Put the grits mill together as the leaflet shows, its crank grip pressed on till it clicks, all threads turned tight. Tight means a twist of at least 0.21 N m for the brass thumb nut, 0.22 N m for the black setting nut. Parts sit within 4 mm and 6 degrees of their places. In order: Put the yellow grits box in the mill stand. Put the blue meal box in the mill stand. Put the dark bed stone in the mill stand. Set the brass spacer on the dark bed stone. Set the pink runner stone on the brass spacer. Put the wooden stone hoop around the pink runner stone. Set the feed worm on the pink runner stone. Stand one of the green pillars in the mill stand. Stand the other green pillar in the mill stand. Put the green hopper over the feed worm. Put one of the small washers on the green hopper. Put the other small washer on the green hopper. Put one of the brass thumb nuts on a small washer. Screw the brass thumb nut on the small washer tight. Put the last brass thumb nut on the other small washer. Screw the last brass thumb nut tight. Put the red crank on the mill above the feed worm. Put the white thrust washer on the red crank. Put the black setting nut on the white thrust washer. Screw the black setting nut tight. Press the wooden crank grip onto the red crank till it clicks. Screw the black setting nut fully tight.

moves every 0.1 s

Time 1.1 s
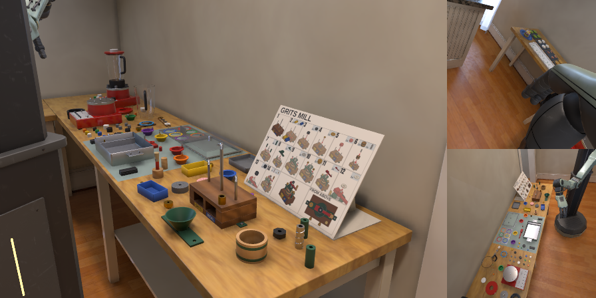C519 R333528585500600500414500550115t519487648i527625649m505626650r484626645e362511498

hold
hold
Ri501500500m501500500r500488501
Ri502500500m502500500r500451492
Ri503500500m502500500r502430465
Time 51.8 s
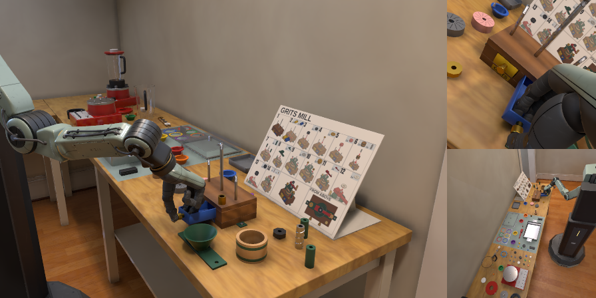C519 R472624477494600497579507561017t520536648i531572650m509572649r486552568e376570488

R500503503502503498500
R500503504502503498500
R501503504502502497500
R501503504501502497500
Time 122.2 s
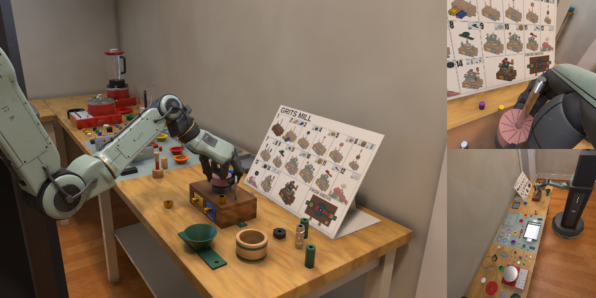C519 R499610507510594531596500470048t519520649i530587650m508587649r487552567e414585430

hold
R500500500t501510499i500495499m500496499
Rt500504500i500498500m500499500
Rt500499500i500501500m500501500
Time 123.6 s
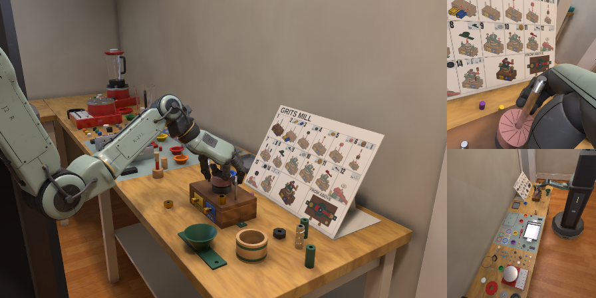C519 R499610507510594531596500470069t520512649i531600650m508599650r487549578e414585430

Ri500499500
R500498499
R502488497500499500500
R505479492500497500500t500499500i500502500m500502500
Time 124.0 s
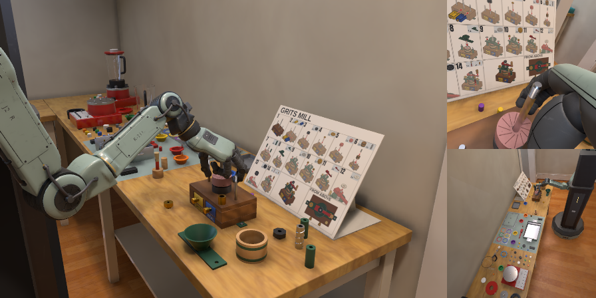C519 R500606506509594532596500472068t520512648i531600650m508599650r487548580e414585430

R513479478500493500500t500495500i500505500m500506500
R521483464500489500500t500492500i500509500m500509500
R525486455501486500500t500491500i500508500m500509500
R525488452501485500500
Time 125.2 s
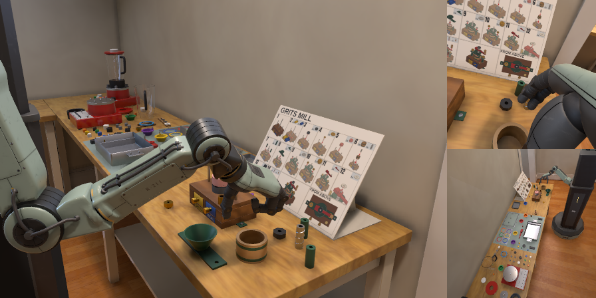C519 R516607448489594533595500532090t520502648i531610650m508610650r487548580e416588407

R498513474500492500500
R499509481499495500500
R500505490499497500500
R500501497
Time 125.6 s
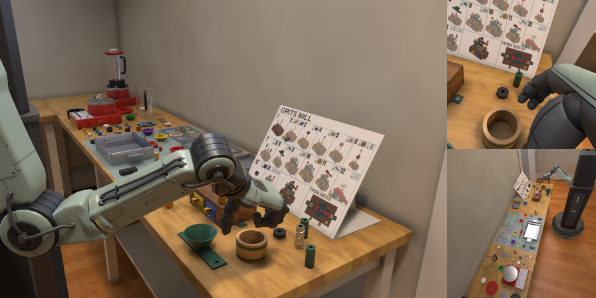C519 R515610441487594532592500539090t520502648i531610650m508610650r487548580e416588404

hold
hold
R502507506
R504514512500501500500
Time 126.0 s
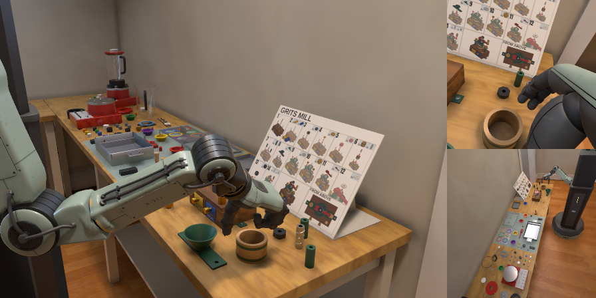C519 R516613443487594531592500539090t520502648i531610650m508610650r487548580e416588405

R506519516
R506521518
R505520514
R503518508
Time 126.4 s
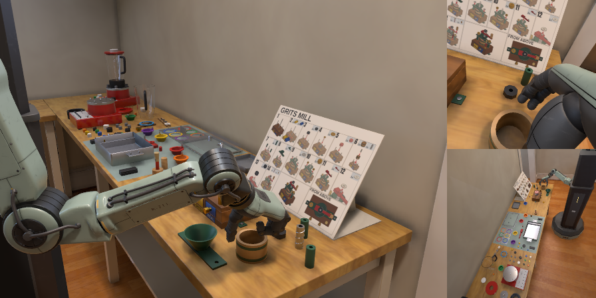C519 R518621450486594531592500539090t520502648i531610650m508610650r487548580e416588406

R501515503
R500513501
R500508500
hold
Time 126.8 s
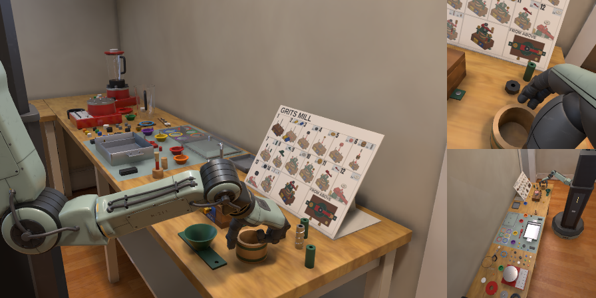C519 R518626450487594532592500538090t520502648i531610650m508610650r487548580e416588406

hold
Rt500503500i500499500m500498500
Rt500506500i500496500m500495500
Rt500506500m500495500
Rt500506500i500496500m500495500
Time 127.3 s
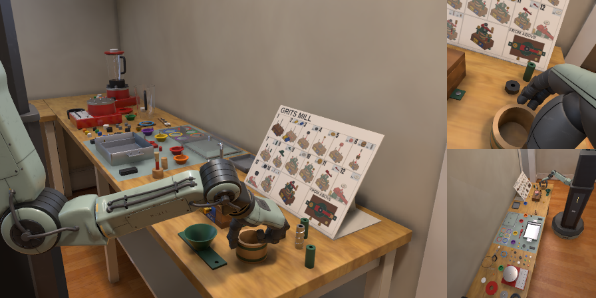C519 R518626450487594532592500538080t520507648i531606650m508606650r487548580e416588406

Rt500505500i500496500m500495500
Rt500505500i500496500m500495500
Rt500505500i500496500m500495500
Rt500505500i500496500m500495500
Rt500499500i500496500m501500500
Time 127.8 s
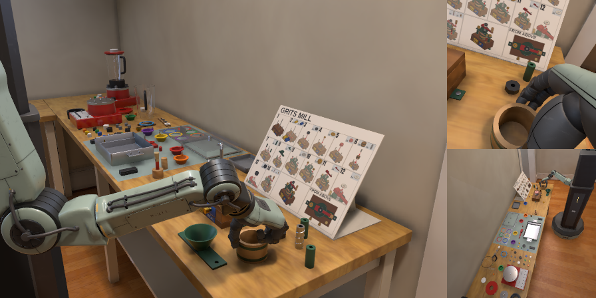C519 R518626450487594532592500538071t520511649i531601650m508600650r487548580e415588406

Rt500504500i500499500m500499500
Rt500509500i500498500m500497500r500500497
Rt500515499i499496500m500494499r500500496
Ri499495500
Ri499493500m500492499r500500497
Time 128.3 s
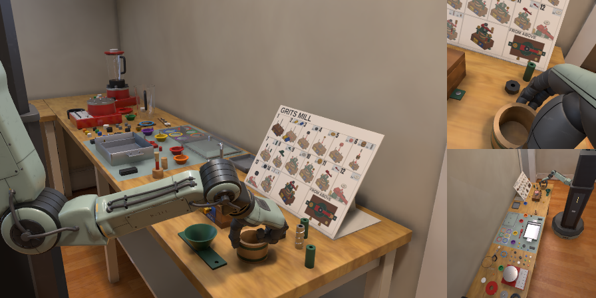C519 R518626450487594531592500538069t520513648i531601650m508601650r487549576e416588406

Rr500500497
Rr500500497
Rt501513499r500501497
R500498500m500493499r500501497
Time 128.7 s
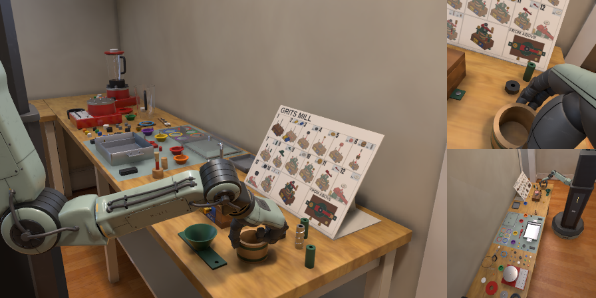C519 R518626450487594532592500538069t520513648i530601650m508600650r487549572e415588406

R500489501
R500477504r500501497
R500467512500498500500
R501460520500495500500
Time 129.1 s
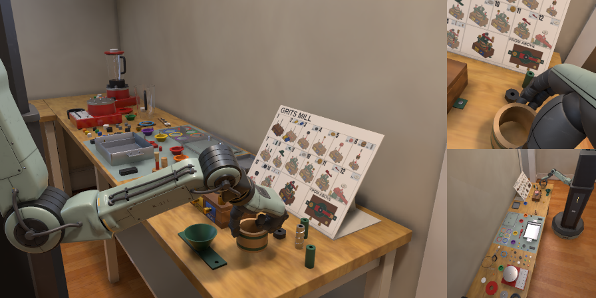C519 R518617452487594531592500539069t520513648i530601650m508600650r487550569e418588407

R501456526500494501500r500502499
R501456528500494501500
R501457528500494500500
R501456529501494500500
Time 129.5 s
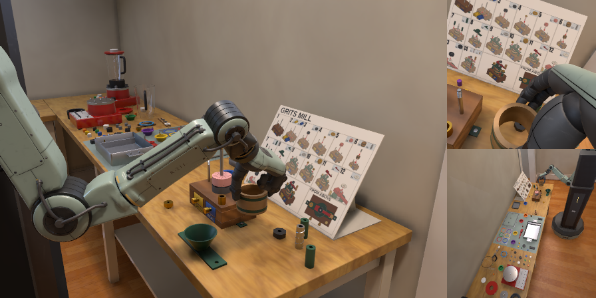C519 R518598464484594530588500547069t520513648i530601650m508600650r487552568e428584412

R500456529501494501500
R500457529500494501500
R497460532500494500500
R492464535500494500500
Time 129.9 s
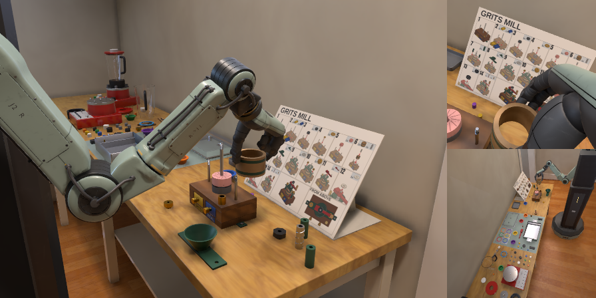C519 R518580477481594528584500555069t520513648i530601650m508600650r487552568e440578419

R485471538501493500500
R479478541501493500500
R474486542500494500500
R472493541500494500500
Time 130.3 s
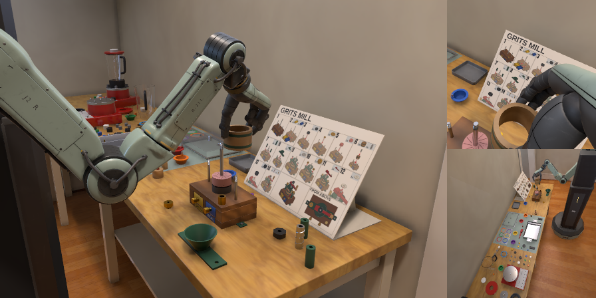C519 R509570495479594526578500563069t520513648i530601650m508600650r487552568e443574429

R474503536501495500500
R479514530501496500500
R488531517
R496543505
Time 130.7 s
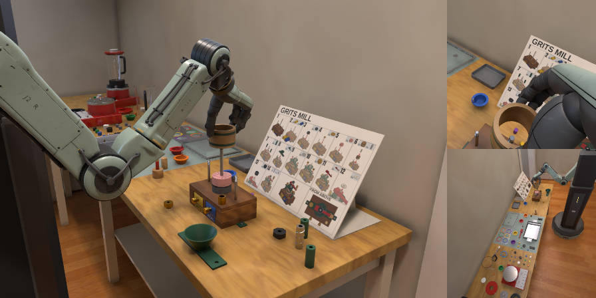C519 R500576508477594525574500567069t520513648i530601650m508600650r487552568e437576432

R500543499
R500536498
R500528499500500500500
R500520499
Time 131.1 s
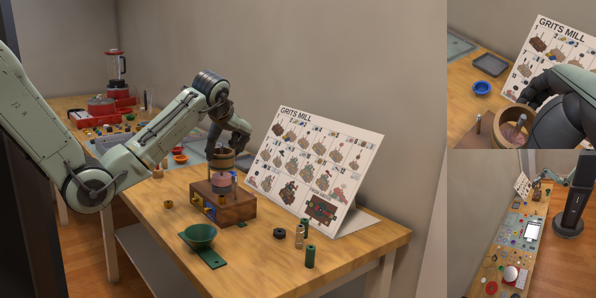C519 R500592507476594525574501567069t520513648i530601650m508600650r487552568e430580428

R500509499
hold
R500500500
hold
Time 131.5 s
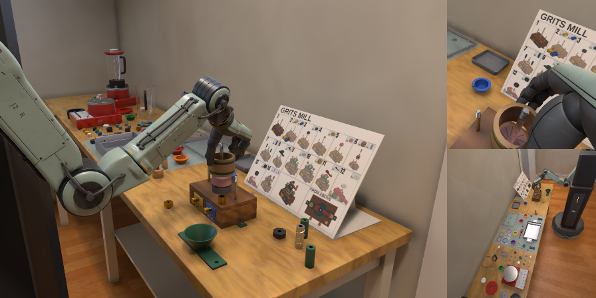C519 R500595507477594525574500567069t520513648i530601650m508600650r487552568e430581427

hold
R500502499
R499504499
R499505499501499500500
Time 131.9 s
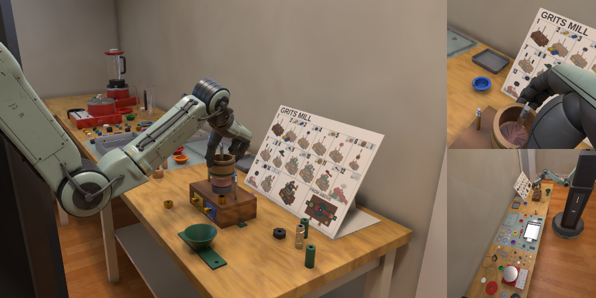C519 R499596507477594525574500568069t520513648i530601650m508600650r487552568e429581427

R500505499
R500504499500500500500
R500504500
R500504500
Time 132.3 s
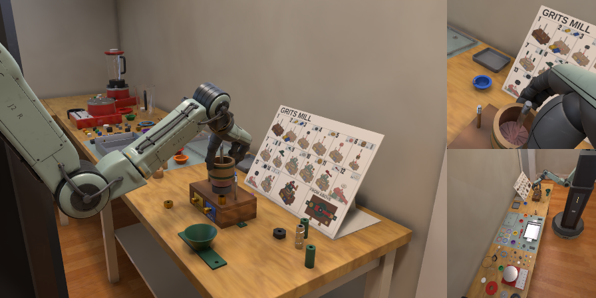C519 R500598507476594525573500568069t520513648i530601650m508600650r487552568e428582426

R500503500
hold
hold
R500509500
R500518500
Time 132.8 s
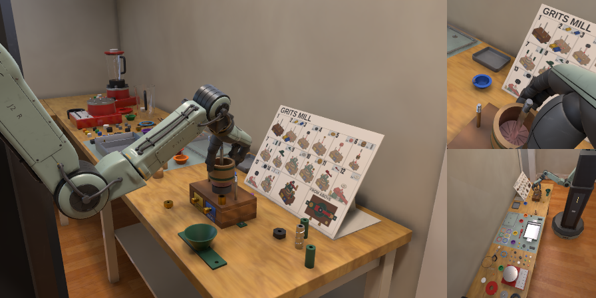C519 R500600507477594525573500568069t520513648i530601650m508600650r487552568e428582426

R499520500
R500517499
R500513499
R500509500500500499500
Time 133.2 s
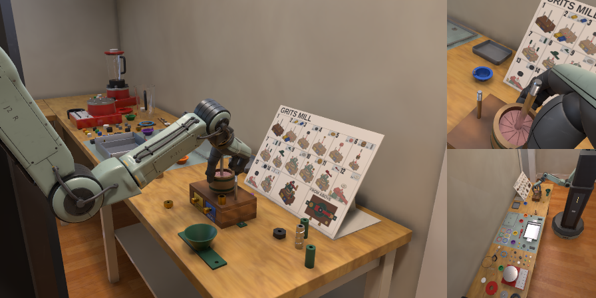C519 R500608507476594525573500568069t520513648i530601650m508600650r487552568e426583424

R500505500
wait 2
Rt500510500i500496500m500495499
Rt500503500i500499500m500498500
Rt500499500i500501500m500501500
hold
Ri500501500m500501500
Rt500499500i500501500m500501500
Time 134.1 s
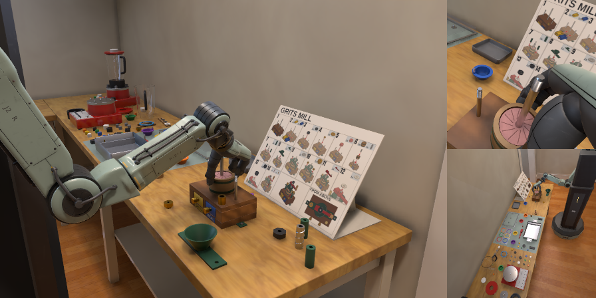C519 R500609507477594525573500568072t520511649i531603650m508602650r487552568e425583424

Rt500497500i500503500m500503500
Rt500492500i500506500m500506500r500498503
Ri500506500m500506500r500497507
Rt500496500i500503500r500497508
Rr500499507
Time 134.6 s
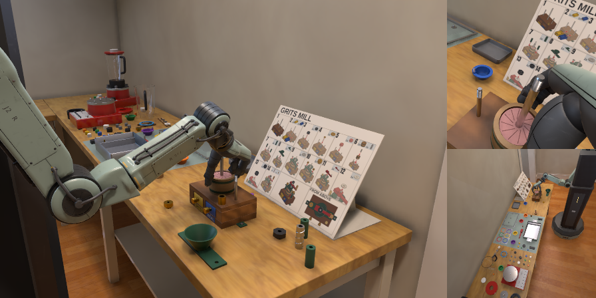C519 R500609507477594525573500568086t520504649i531609650m508608650r487549574e425583424

Rr500499505
hold
Rr500500502
R500498500
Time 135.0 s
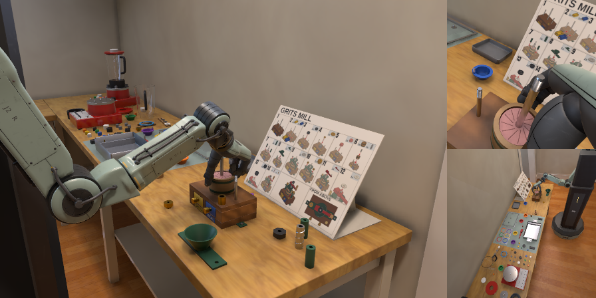C519 R500609507477594525573500568086t520504649i531609650m508608650r487548579e425583424

R502490497
R506482492499501499500t500502500m500498500
R517487480497502498500t500506500i500496500m500495500
R528496468495503497500t500509500i500493500m500492500
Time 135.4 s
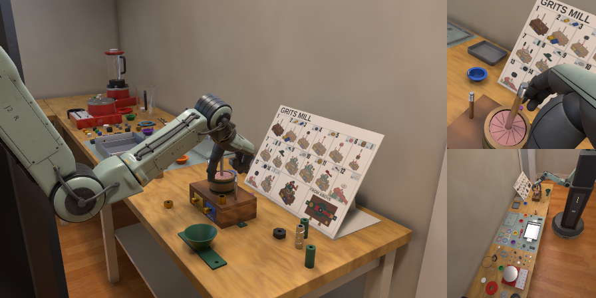C519 R503604503479595524574500567082t520506649i531608650m508606650r487549580e427583424

R533502461494504496500t500511500i500490500m500490500
R534503459494504495500t500511500i500490500m500489500
R534503459494504495500t500511500i500489500m500489500
R534502460493504495500t499509500i500489500m500489500
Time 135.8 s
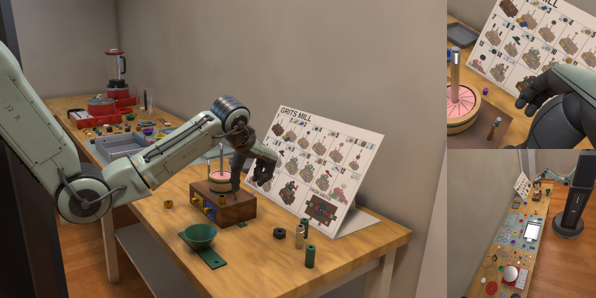C519 R519606485486598517578500562056t520519649i531595650m508593650r487549580e432581421

R534502460493504495500t499509500i500489500m500494500
R534502460494504496500t500507500i500494500m500495500
R534502460494504496500t500502500i500495500m500496500
R533502461494503495500t500502500
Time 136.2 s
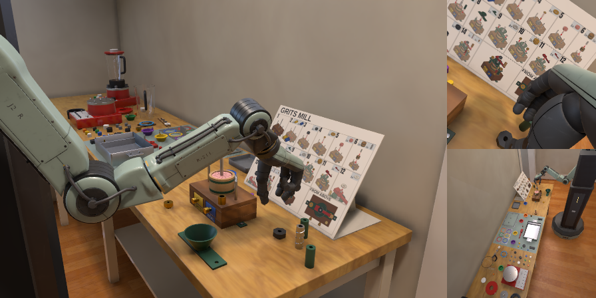C519 R534607467493599508582501557038t519528649i531584650m508585650r487549580e439579417

R529502466494503495500t500502499i500496499m500498499r500500499
R524502471495503496500t500501500i500500499m500499500r500499500
R518501478496502497500t500501500i500501500r500500501
R513501485497502498500r500500501
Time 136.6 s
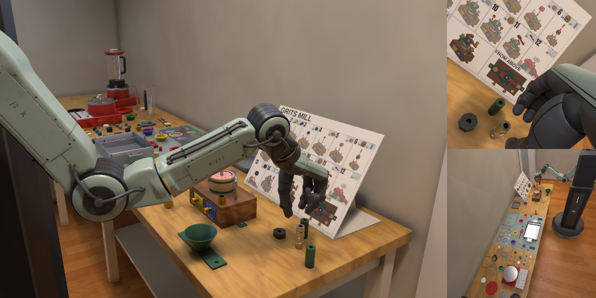C519 R546607454499600501584500554034t519529648i531582650m508583650r487548580e444577415

R506501493
R501500498
hold
hold
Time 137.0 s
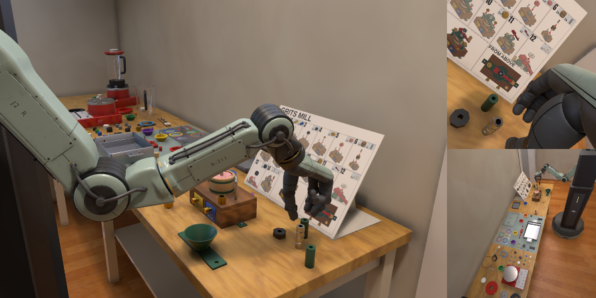C519 R547608452500600500585500553034t519529649i531583650m508583650r487548580e445576414

R501507505
R502515510
R502520513500499500500
R502522512500499499500
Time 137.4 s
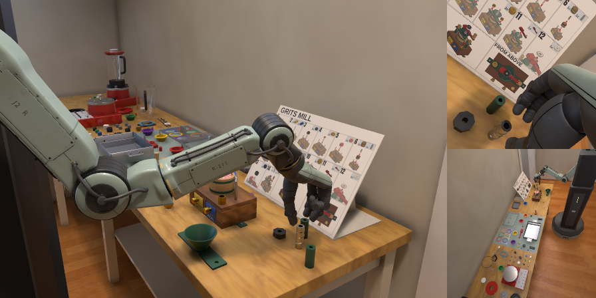C519 R548614456500600500584500554034t519529649i531583650m508583650r487548580e444576416

R501520509
R500517505
R500515502
R500513500
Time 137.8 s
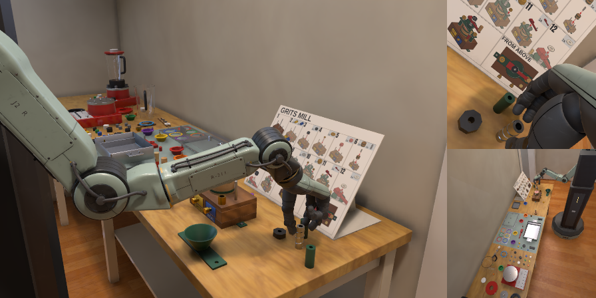C519 R548622458500600500584500554034t519529649i531583650m508583650r487548580e443577416

R500507500
R500502500
hold
Rt500501500i500498500m500498500
Rt500504500i500495500m500495500
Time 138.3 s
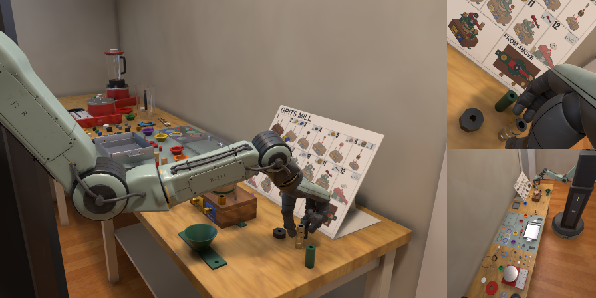C519 R548623458500600500584500554034t519530648i531583650m508582650r487548580e443577416

Rt500504500i500494500m500495500
Rt500504500i500494500m500495500
Rt500504500i500494500m500495500
Rt500504500i500494500m500495500
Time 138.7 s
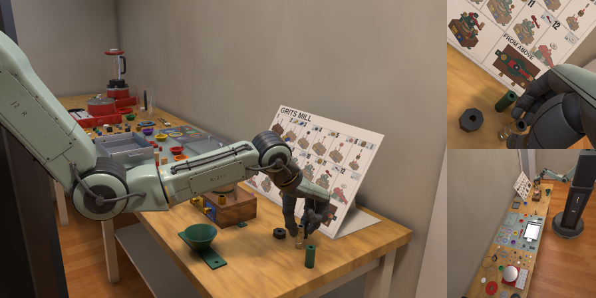C519 R549623458500600500584500554022t520535648i531575650m508575650r487548580e443577416

Rt500504500i500494500m500495500
Rt500504500i500494500m500495500
Rt500499500i500494500m500495500
Ri500499499m500495500
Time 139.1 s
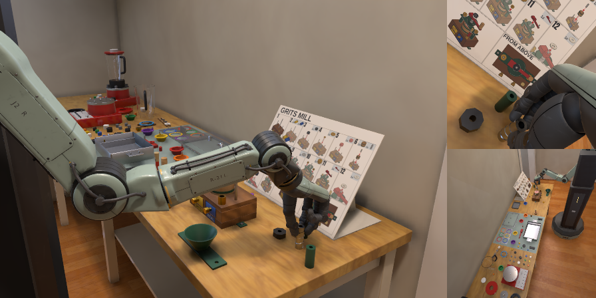C519 R549623458500600500584500554013t519537649i531569651m508569650r487548580e443577416

Rm500494500
Rt500502500i499499500m500499500
Rt500507498i499495499m500499498r500500499
Rt501511497i499493498m500497497r500500496
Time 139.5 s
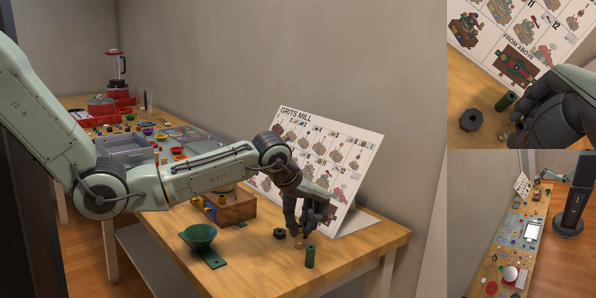C519 R549623458500600500584500554012t519536649i531568650m508566650r487548580e443577416

hold
Rt502509498i499494498r500500496
Rr500500497
Rr500500497
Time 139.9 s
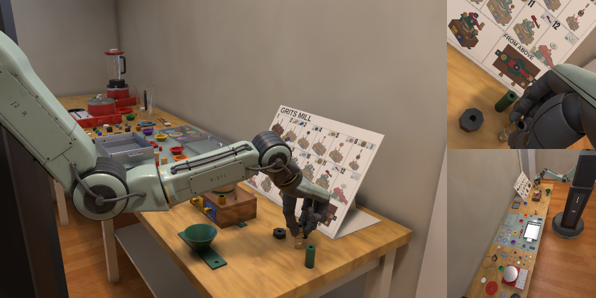C519 R549623458500600500584500554010t519538648i531568650m508566649r487548575e443577416

Rr500500497
R500498500r500501497
R499488501
R497476503i498493498r500501497
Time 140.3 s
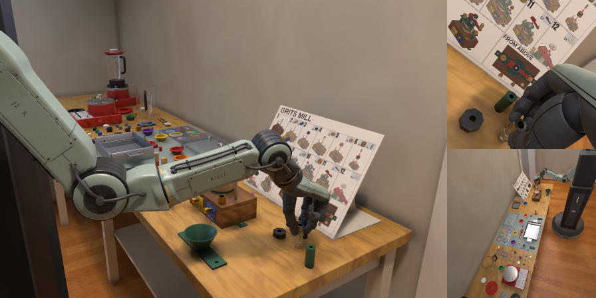C519 R548621458500600500584500554010t519538648i532568650m508566649r487549571e443577416

R491467510
R484461516r500501497
R479459521t503510498i498492497
R477459523t503512497m500496499r500502499
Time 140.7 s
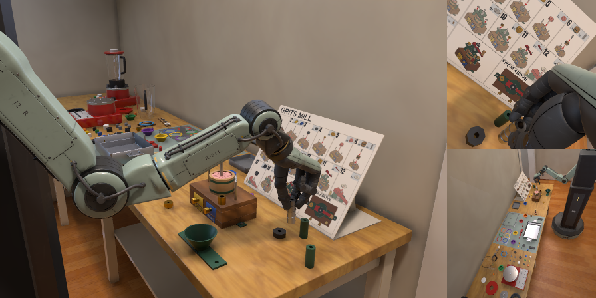C519 R542605464501600500584499554010t519538648i531567650m508566649r487550568e442577419

R475460525i498491497
R474461526
R473464528
R472466530
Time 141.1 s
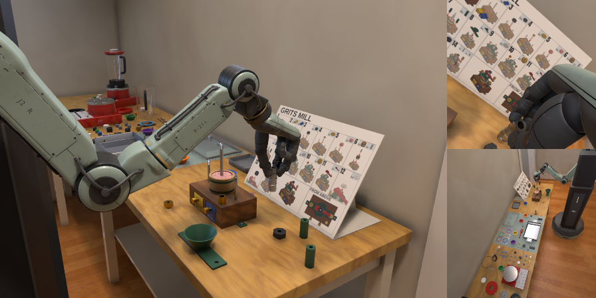C519 R531589475501600500584499554010t519538648i531567650m508565649r487552568e441576425

R471468531
R470468530
R470469530
R469470531
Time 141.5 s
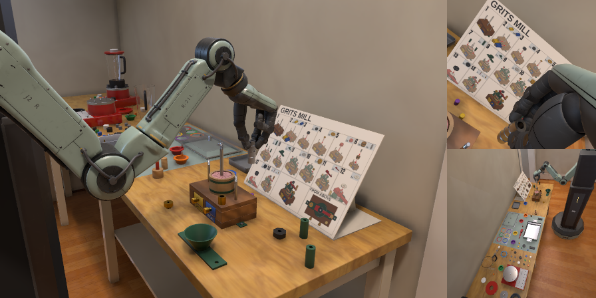C519 R518575488501600500584499554010t519538648i531567650m508565650r487552568e440574433

R468475533
R468480533
R471487530
R475493525
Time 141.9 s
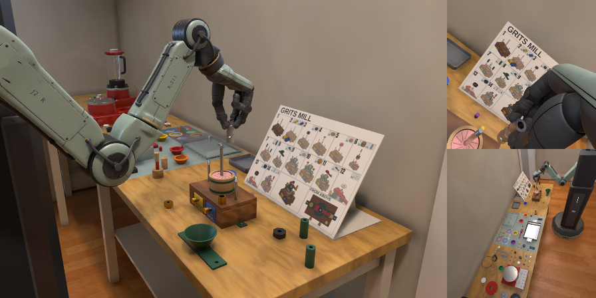C519 R504566502501600500584499554010t519538648i531567650m508565650r487552568e437572443

R483500517
R490506510
R496505504
R499502501
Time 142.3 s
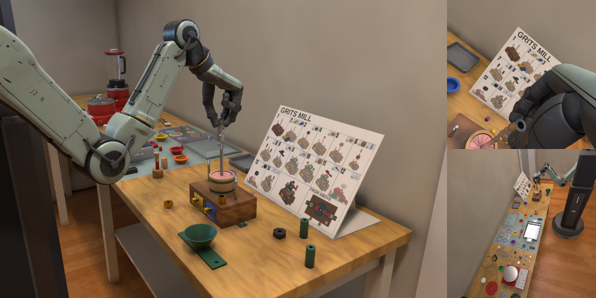C519 R499568507500600500584500554010t519538648i531567650m508565650r487552568e434572445

hold
hold
hold
R501501500501500498500
R501504500502500496500
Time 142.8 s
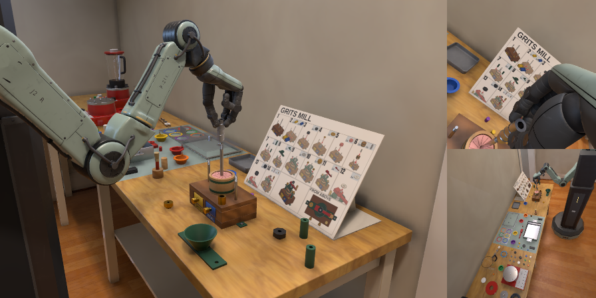C519 R499568507502600501584498554010t519538648i531567650m508565650r487552568e434573444

R500505499502501497500
R500505499t504512497m499498499
R500505500
R500506500
